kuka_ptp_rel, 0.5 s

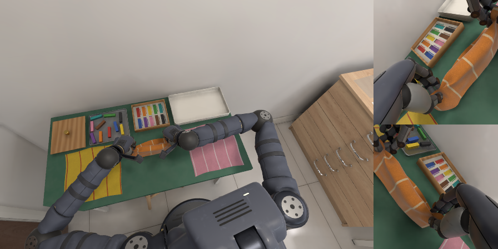R joints 85 18 -84 115 -128 87 -105, 464 51 87, 0 0 -100, 93 36 0, 1, tips 16 42 122, 20 58 125, 4 58 124, -13 54 122, -27 56 109. L joints 54 66 -48 128 64 -73 34, 473 232 78, -1 0 -100, -93 37 0, 0, tips 15 -42 122, 22 -57 125, 4 -58 125, -13 -54 122, -28 -55 110. Torso joints 533. Base. Camera 110 106 924, 45 -16 -88, -28 -96 3

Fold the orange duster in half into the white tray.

R: PTP_REL {A1 -1.42, A2 0.08, A3 -1.45, A4 -0.92, A5 -1.99, A6 -1.60, A7 -0.16}
R: GRIP(0.6)
L: PTP_REL {A1 -0.45, A2 0.28, A3 -2.39, A4 -0.53, A5 -1.74, A6 2.40, A7 0.27}
L: GRIP(0.3)
